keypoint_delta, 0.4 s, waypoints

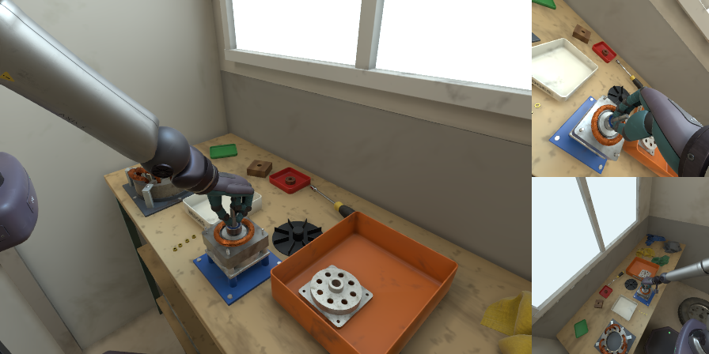R -93 397 500, 1 100 0, 70 -1 72, 5, tips 14 37 124, 23 57 125, 6 58 125, -10 43 56, -22 42 51. Base. Camera 1360, -3 51 86, 100 5 0

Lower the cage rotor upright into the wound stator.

R500497499502500504496500497t503524490i497486494m499488494r500500500l500500500 B500500500
